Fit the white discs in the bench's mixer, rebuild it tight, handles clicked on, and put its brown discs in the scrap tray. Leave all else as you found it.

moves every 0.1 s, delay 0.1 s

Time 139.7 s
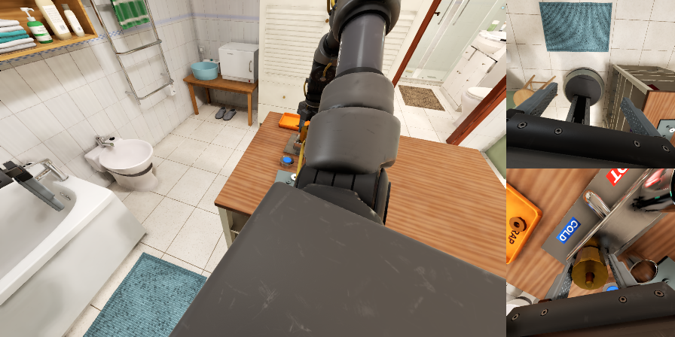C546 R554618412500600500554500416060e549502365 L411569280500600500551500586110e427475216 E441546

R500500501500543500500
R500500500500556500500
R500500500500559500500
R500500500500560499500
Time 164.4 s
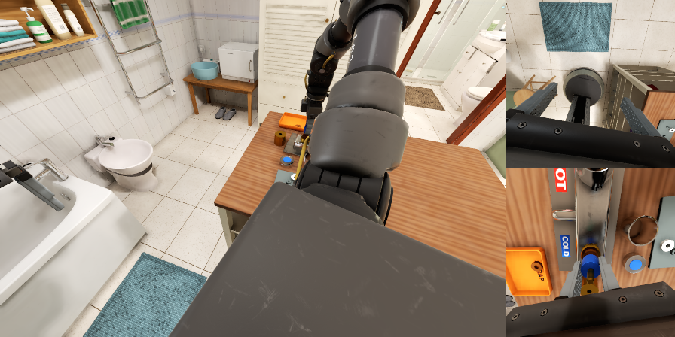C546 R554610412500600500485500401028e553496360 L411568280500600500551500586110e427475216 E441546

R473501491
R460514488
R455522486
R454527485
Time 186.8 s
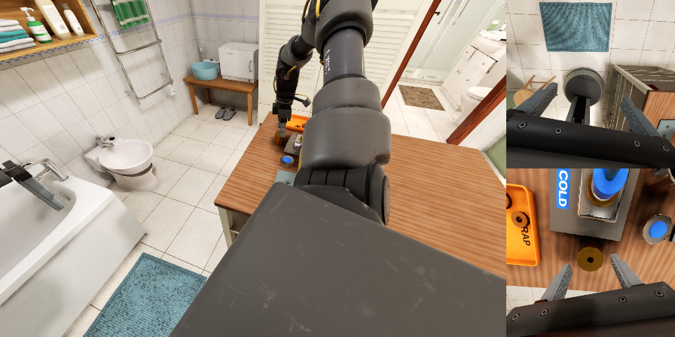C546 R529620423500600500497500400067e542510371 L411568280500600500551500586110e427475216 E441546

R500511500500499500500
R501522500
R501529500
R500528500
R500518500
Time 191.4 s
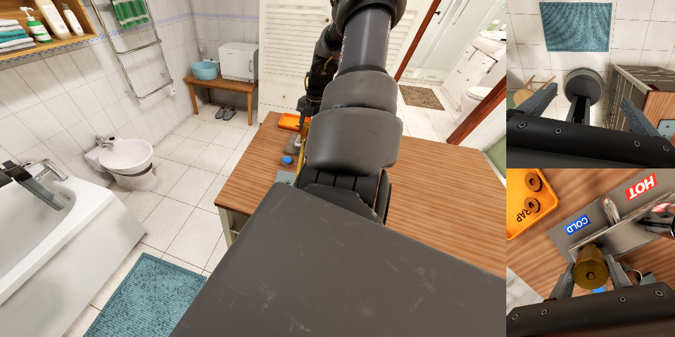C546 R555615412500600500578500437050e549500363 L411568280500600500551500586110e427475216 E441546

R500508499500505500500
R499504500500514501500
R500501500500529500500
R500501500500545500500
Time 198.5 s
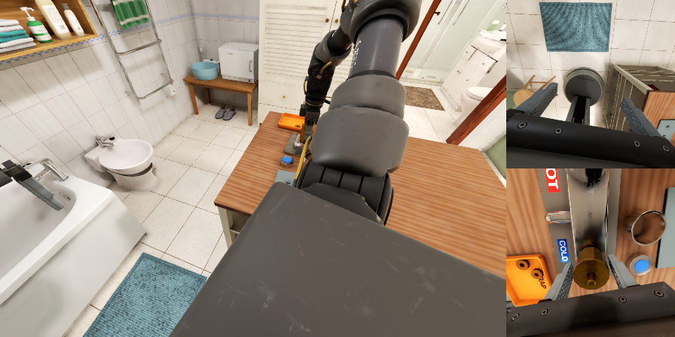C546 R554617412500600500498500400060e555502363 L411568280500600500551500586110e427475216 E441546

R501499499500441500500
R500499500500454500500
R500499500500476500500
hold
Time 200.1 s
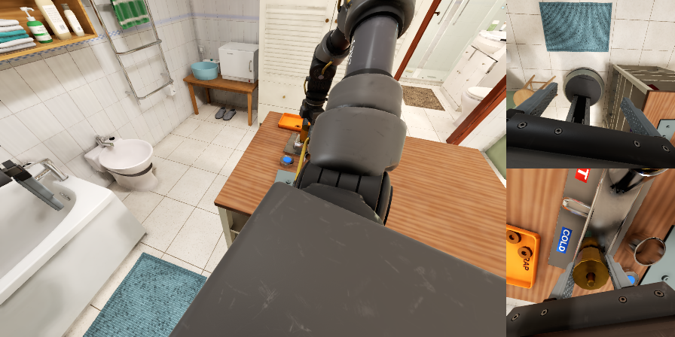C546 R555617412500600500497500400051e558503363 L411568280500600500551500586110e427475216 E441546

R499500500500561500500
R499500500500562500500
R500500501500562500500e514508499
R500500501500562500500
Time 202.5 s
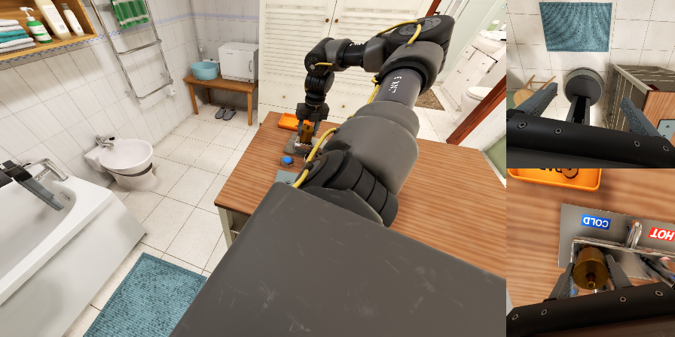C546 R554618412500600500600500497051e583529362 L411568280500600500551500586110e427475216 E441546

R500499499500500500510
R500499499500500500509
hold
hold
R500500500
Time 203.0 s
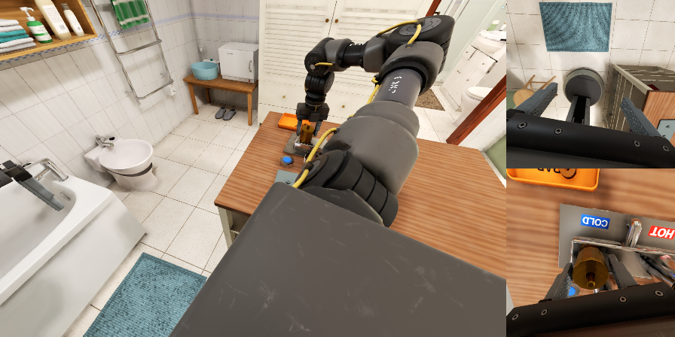C546 R555617412500600500600500497060e583529362 L411568280500600500551500586110e427475216 E441546

R500500500500487500500
R500500500500466500500
R500500500500450501500
R500500499500444501500
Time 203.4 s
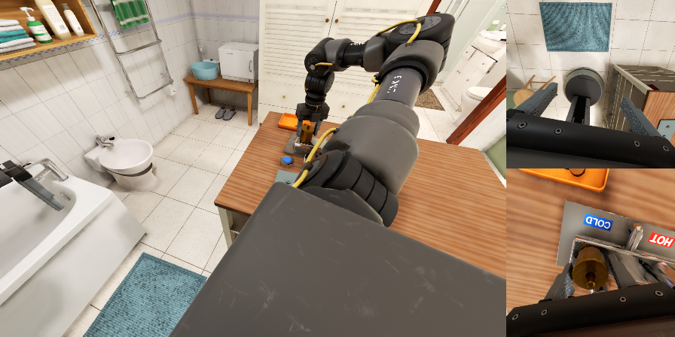C546 R555618412500600500597500525060e583527362 L411568280500600500551500586110e427475216 E441546

R500499499500444500500
R500499500500444500500
R499500500500444500500e492486500
R500500500501445500500
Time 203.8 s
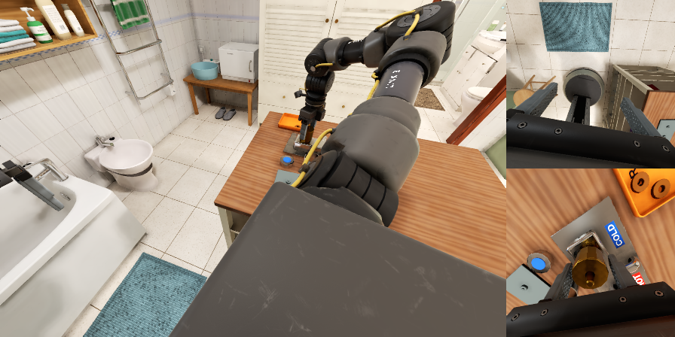C546 R555618412500600499553501585060e580523362 L411568280500600500551500586110e427475216 E441546

R500499499501443500500
R500499500500444500500
R500499500500444500500
R500500500500444500500
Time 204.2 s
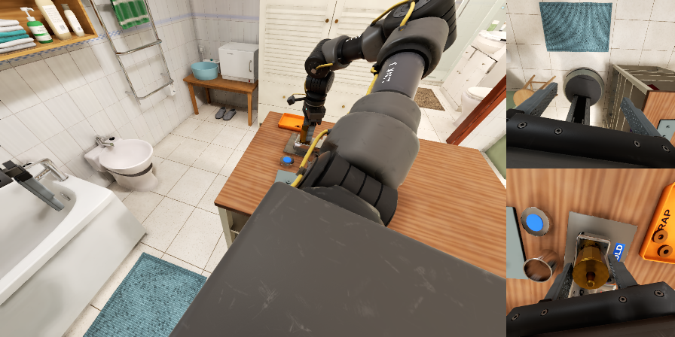C546 R554618412500600500480500598060e577518362 L411568280500600500551500586110e427475216 E441546

R500500500500444500500
R500500500500445500500
R500499499500444501500
R500499499500444501500
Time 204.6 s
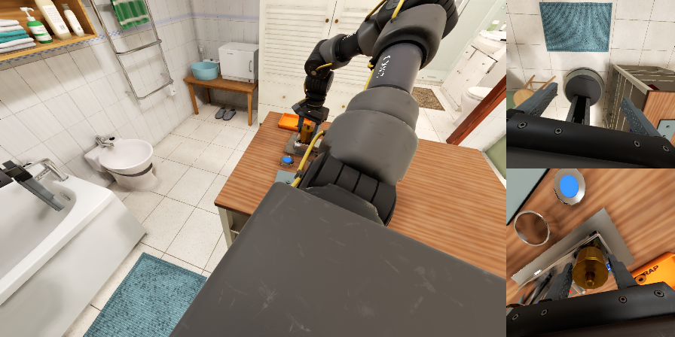C546 R554618412500600500418500557060e573513362 L411568280500600500551500586110e427475216 E441546

R500499500500444500500
R500500500501445500500
R500500500501445500500e484487501
R500500499500444500500
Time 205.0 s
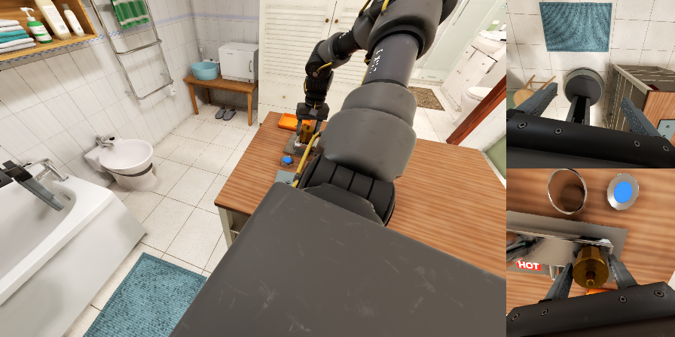C546 R554618412500600500401500485060e568509362 L411568280500600500551500586110e427475216 E441546

R500499500500444500500
R500499500500444500500
R500500500500457500500
R500500500500477501500
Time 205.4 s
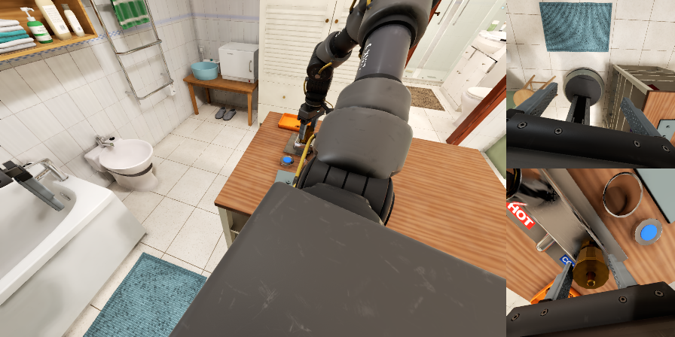C546 R555618412500600500438500421060e561505363 L411568280500600500551500586110e427475216 E441546

hold
hold
R500500499
R500500499500500499460
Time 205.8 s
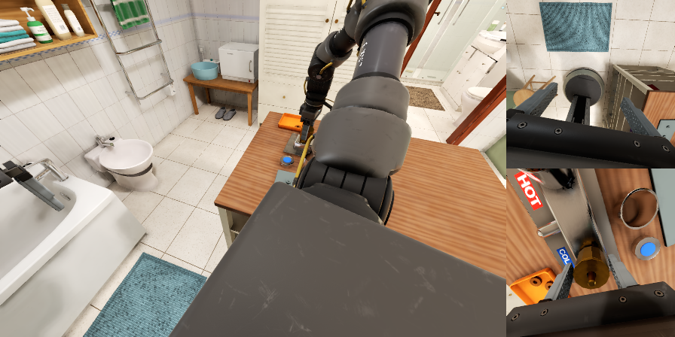C546 R554618412499600500448500415060e561505363 L411568280500600500551500586110e427475216 E441546

R500500499500500499460
R500499500500500500460
R500499500500501500460
R500499500500506500490
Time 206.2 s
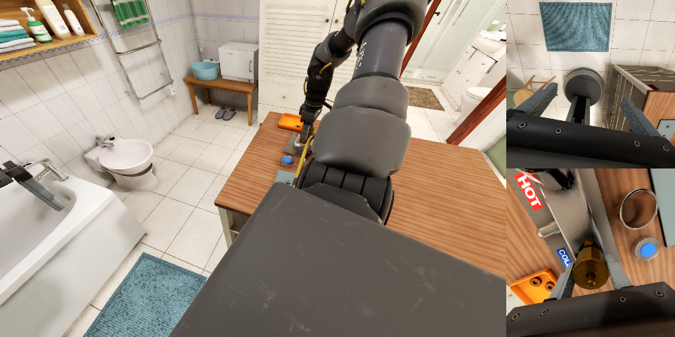C546 R555618412500600500448500415050e561505363 L411568280500600500551500586110e427475216 E441546

R500499500500526500490
R500499500500546500490
R500499500500559500500
R500499500500561500500
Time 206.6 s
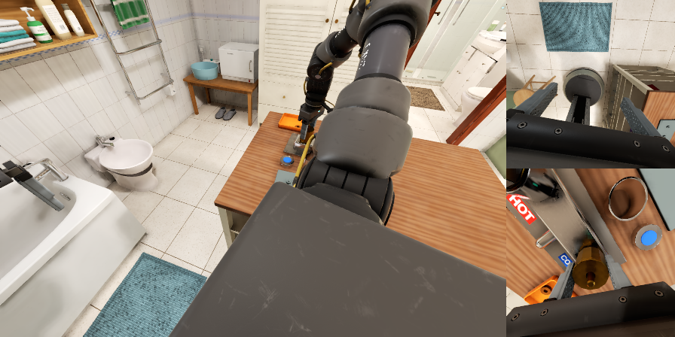C546 R555618412500600500418500443050e566507362 L411568280500600500551500586110e427475216 E441546

R500499500500562500500
R500499500500562500500
R500499500500561500500
R500499500500561500500
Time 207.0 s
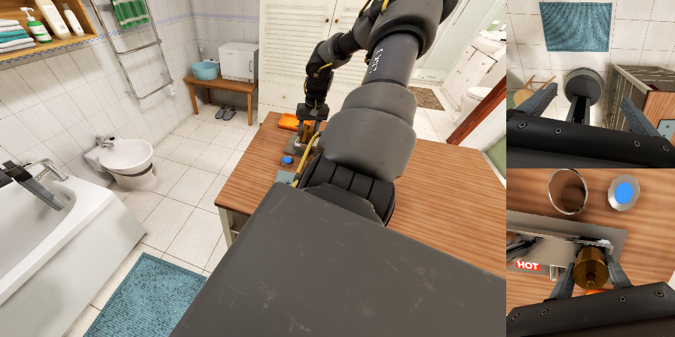C546 R554618412500600500403500523050e572512362 L411568280500600500551500586110e427475216 E441546

R500499500500562500500
R500499500500562500500
R500499500500562500500
R500499500500562500500
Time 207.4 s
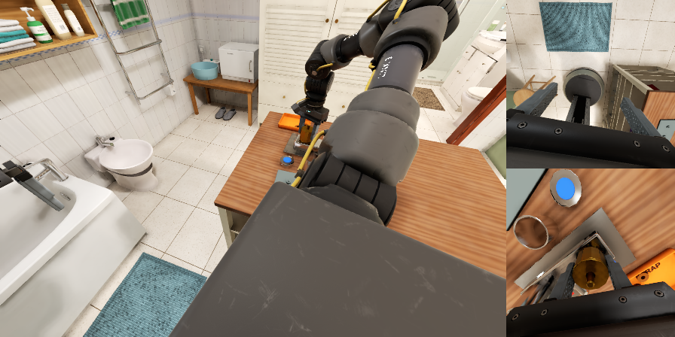C546 R554618412500600500451500587050e577518361 L411568280500600500551500586110e427475216 E441546

R500499500500562500500
R500499500500562500500
R500499500500562500500
R500499500500562500500
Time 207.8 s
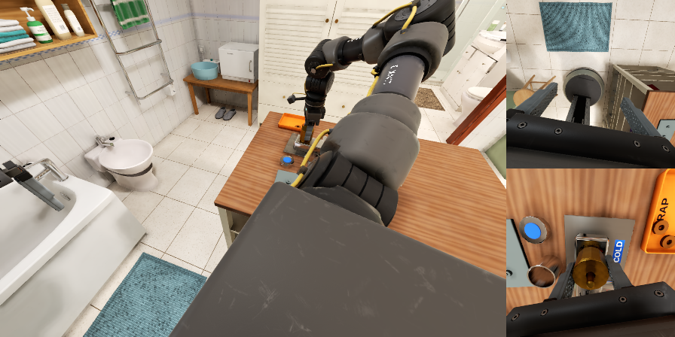C546 R554618412500600500533500595050e581523361 L411568280500600500551500586110e427475216 E441546

R500499500500561500500
R500499500500561500500
R500499500500562500500
R500499500500556500500
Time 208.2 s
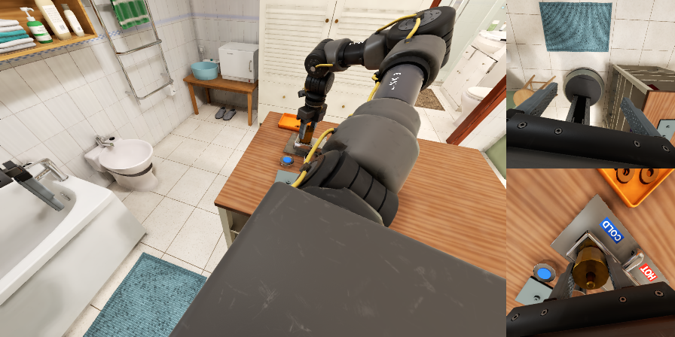C546 R554618412500600500592500540050e583528362 L411568280500600500551500586110e427475216 E441546

R500499500500537500500
hold
hold
hold
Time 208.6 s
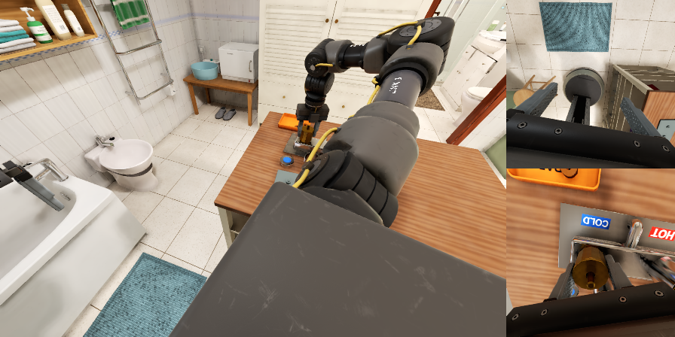C546 R554618412500600500600500498050e584530362 L411568280500600500551500586110e427475216 E441546

R500499500500500500510
hold
hold
hold
R500500499499495500500
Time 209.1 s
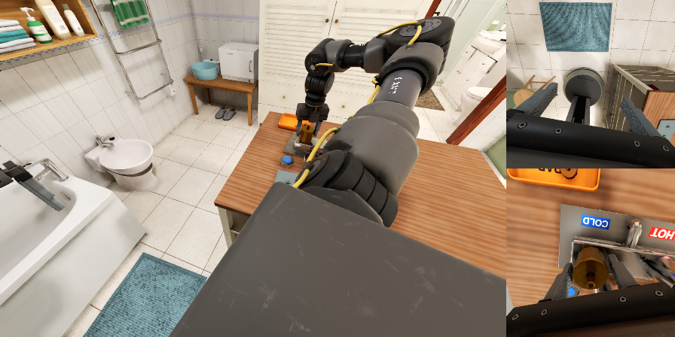C546 R555618412500600500600500498060e584530362 L411568280500600500551500586110e427475216 E441546

R500500499500477500500
R500500499500457500500
R500500499500446500500
R499499500500444500500e493487500
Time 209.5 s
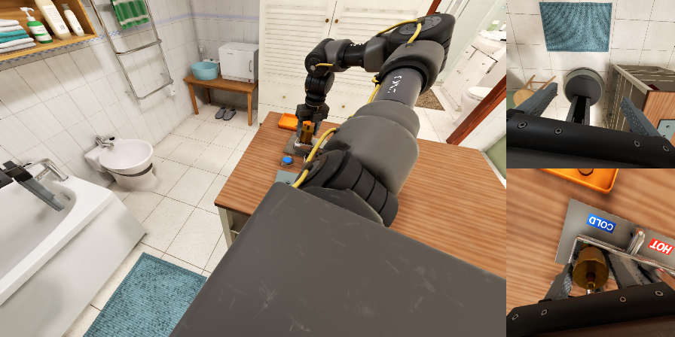C546 R555618412500600500594500535060e583527362 L411568280500600500551500586110e427475216 E441546

R500499500500445500500
R500499500500444500500
R500500499500444500500
R500500500500444500500
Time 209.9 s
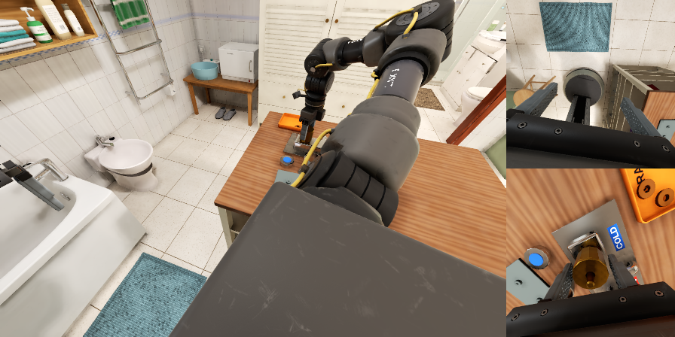C546 R554618412500600500544500590060e580522362 L411568280500600500551500586110e427475216 E441546

R500500499500444500500
R500499500500444500500
R501499500500444500500
R500500500500443501500
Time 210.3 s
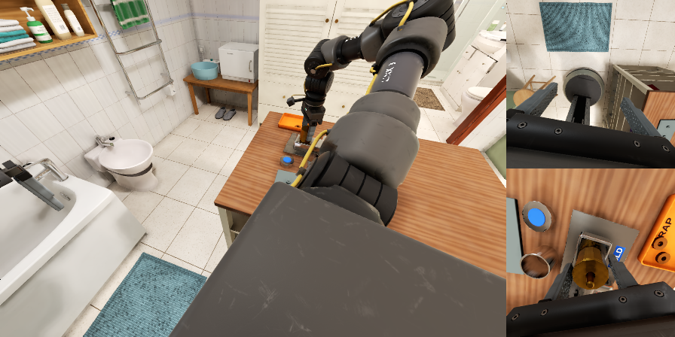C546 R554618412500600500470500595060e577518362 L411568280500600500551500586110e427475216 E441546

R500500499500444501500
R500499499500445500500
R500499500501444500500
R500499500501444500500e485486501
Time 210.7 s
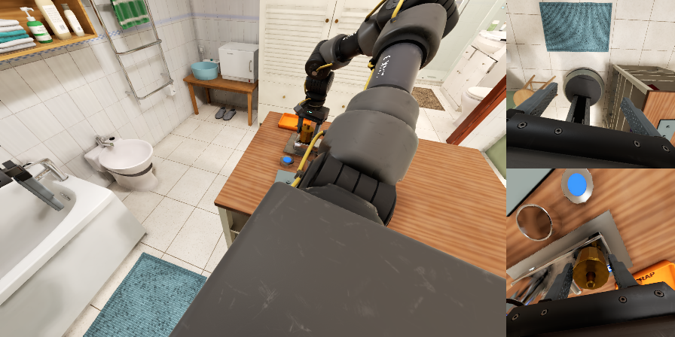C546 R554618412500600500412500548060e573513362 L411568280500600500551500586110e427475216 E441546

R500500500500444500500
R500500499500445500500
R500500500500445501500
R500499500500444501500
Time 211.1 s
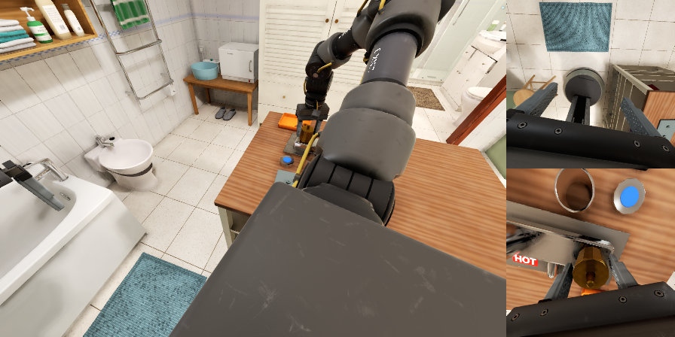C546 R554618412500600500403500475060e567508362 L411568280500600500551500586110e427475216 E441546

R500499500500444500500
R500499500500449500500
R500500499500467500500
hold
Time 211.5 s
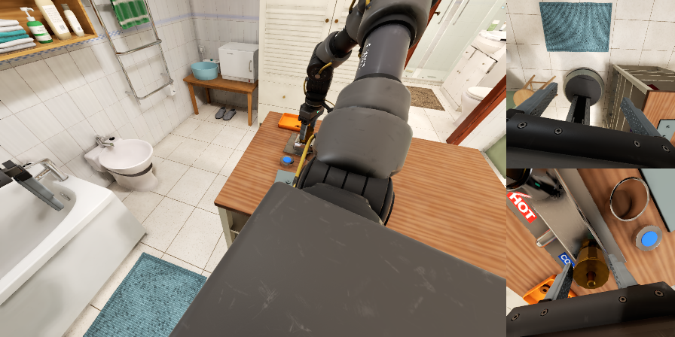C546 R554618412500600500444500417060e561505363 L411568280500600500551500586110e427475216 E441546

R500500500500498500500
hold
R500500500500500500460
R500500499500500500460
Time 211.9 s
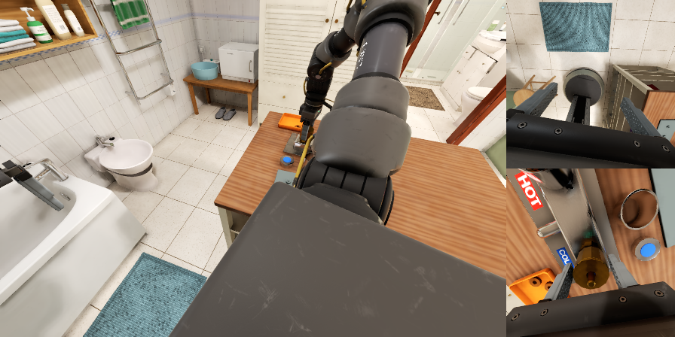C546 R554618412500600500448500414060e561505363 L411568280500600500551500586110e427475216 E441546

R500500499500500500460
R500499500500500500460
R500499500500500500490
R500499500500513500490
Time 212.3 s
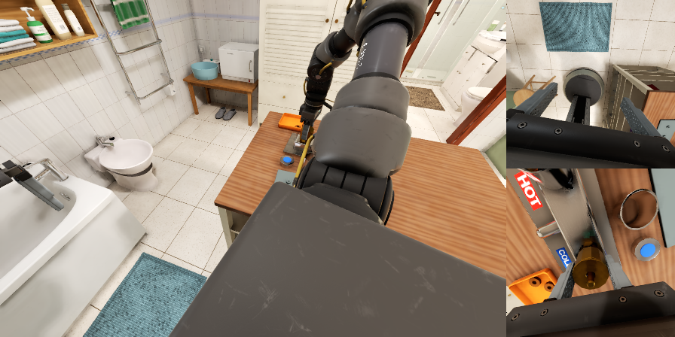C546 R554618412500600500448500414050e561505363 L411568280500600500551500586110e427475216 E441546

R500499500500534500490
R500499500500550500500
R500500500500556500500
R500499500500557500500
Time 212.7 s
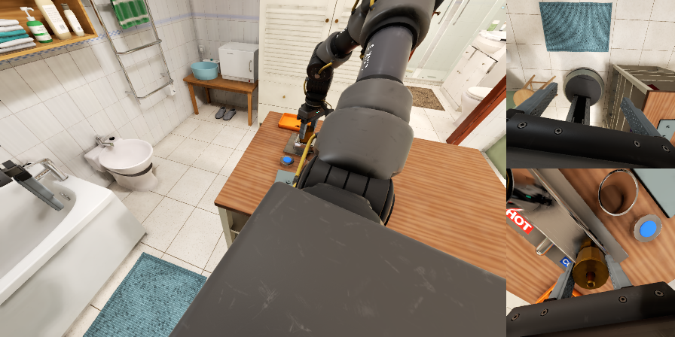C546 R554618412500600500410500456050e566508362 L411568280500600500551500586110e427475216 E441546

R500499500500556500500
R500499500500556500500
R500499500500556500500
R500499500500556500500
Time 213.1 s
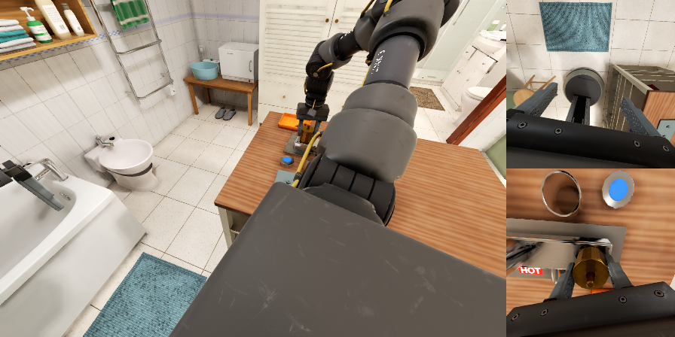C546 R554618412500600500404500530050e572512362 L411568280500600500551500586110e427475216 E441546

R500499500500556500500
R500499500500556500500
R500499500500557500500
R500499500500556500500e507509500
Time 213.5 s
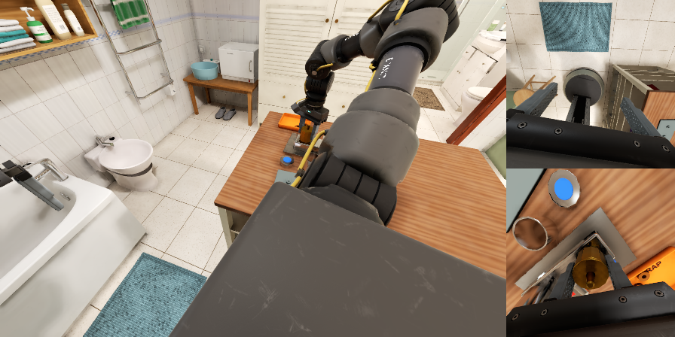C546 R554618412500600500452500588050e577517361 L411568280500600500551500586110e427475216 E441546

R500499500500556500500
R500499500500556500500
R500499500499556500500
R500499500499556500500
